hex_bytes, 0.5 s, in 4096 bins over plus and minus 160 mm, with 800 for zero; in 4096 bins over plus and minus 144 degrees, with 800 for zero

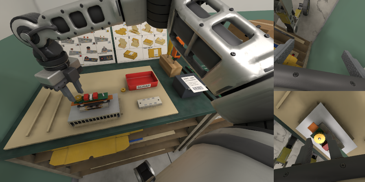R -225 274 259, 0 100 0, 29 0 96, 33. L -313 162 -289, 0 100 0, -86 0 -51, 110. Base. Head -30 45. Camera 408, 0 70 71, 100 0 0

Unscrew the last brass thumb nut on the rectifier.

8057F68B4800800800FFF800800800800800800000800800800800800
